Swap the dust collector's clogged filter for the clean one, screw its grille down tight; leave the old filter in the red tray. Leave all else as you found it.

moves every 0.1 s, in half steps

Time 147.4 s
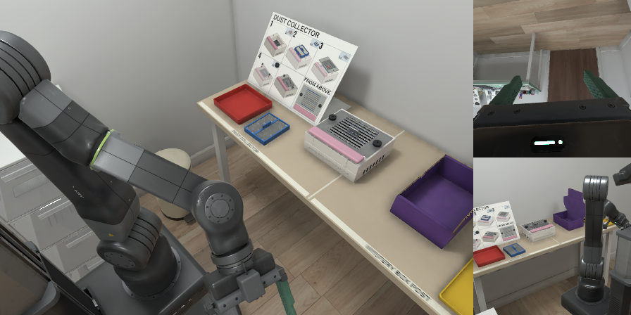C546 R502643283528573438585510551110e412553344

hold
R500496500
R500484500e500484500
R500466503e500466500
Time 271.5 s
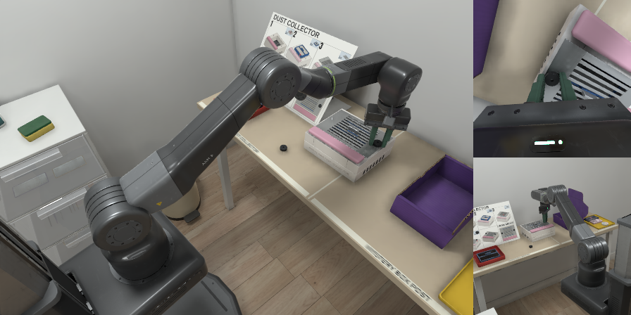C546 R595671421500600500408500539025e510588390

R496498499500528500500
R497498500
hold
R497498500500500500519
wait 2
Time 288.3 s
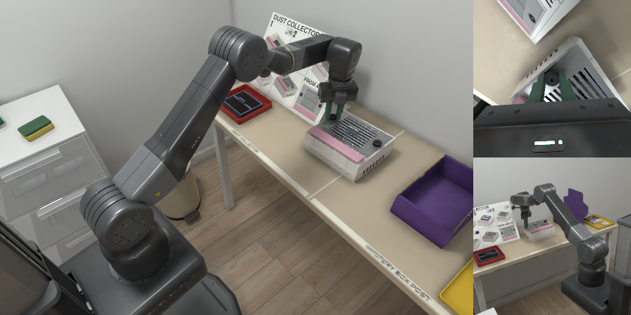C546 R568671454500600500600500492024e494582406

R500498500500616500500
R500498500500616500500
R500498500500616500500
R500498500500616500500
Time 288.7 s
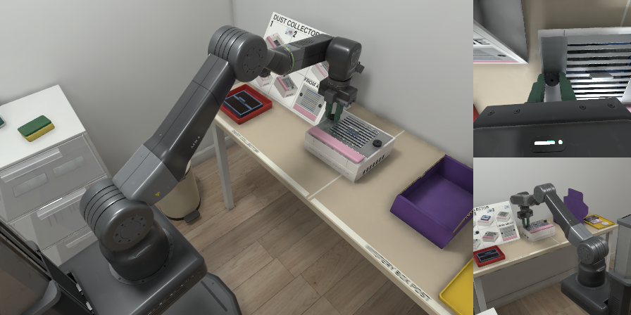C546 R568671455500600500558500419024e494582406

R500498500500616500500
R500498500500616500500
R501498498500616500500
R501498498500616500500
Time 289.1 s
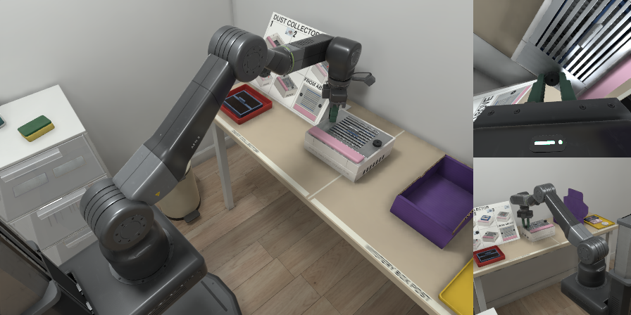C546 R568671455500600500475500403024e494582406

R501498498500616500500
R501498498500616500500
R501498498500616500500
R500498497500616500500
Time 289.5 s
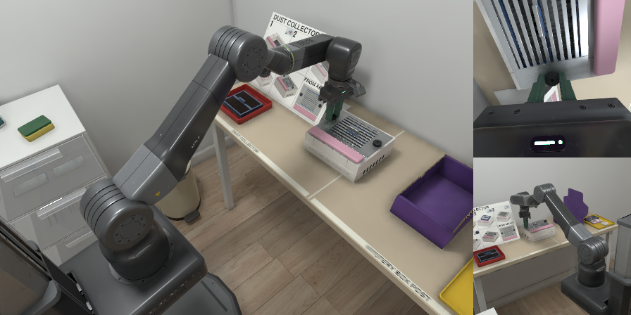C546 R568671455500600500410500457024e494582406

R500498497500608500510
R500498497500568500500
R500498497500526500500
hold
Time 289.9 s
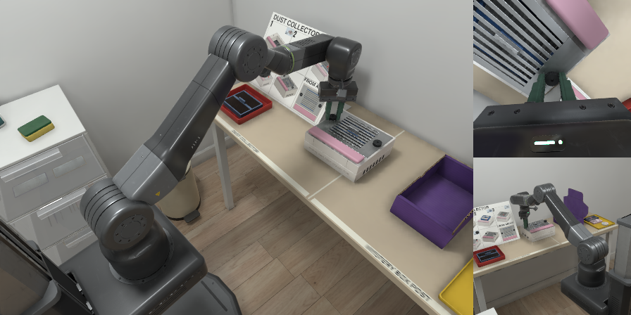C546 R568671455500600500400500508024e494582406

hold
hold
hold
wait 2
R498498499500450500500
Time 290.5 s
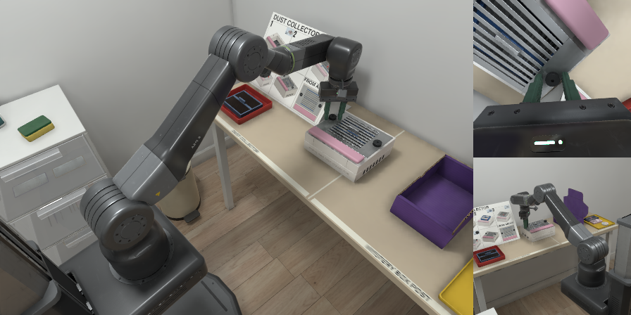C546 R568671455500600500400500508034e494582406

R498498499500402500500
R498500499500386500500
R498500499500384500500
R498498499500384500500
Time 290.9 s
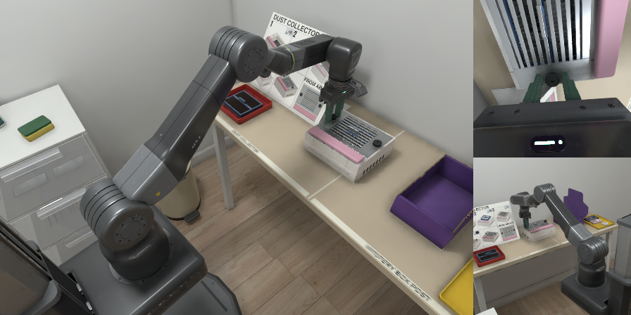C546 R568671455500600500425500434034e494582406

R498498499500384500500
R498498499500384500500
R498498499500384500500
R498498499500384500500
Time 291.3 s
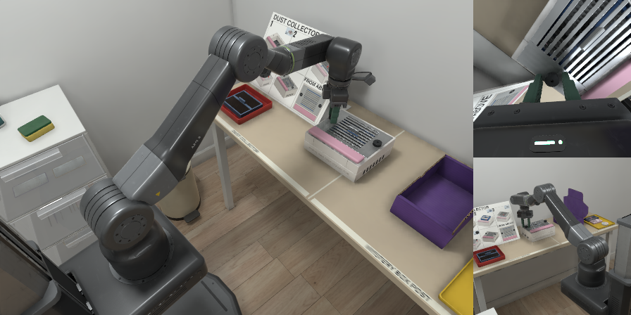C546 R568671455500600500502500400034e494582406

R498498499500384500500
R498498499500384500500
R498498499500384500500
R498498499500384500500
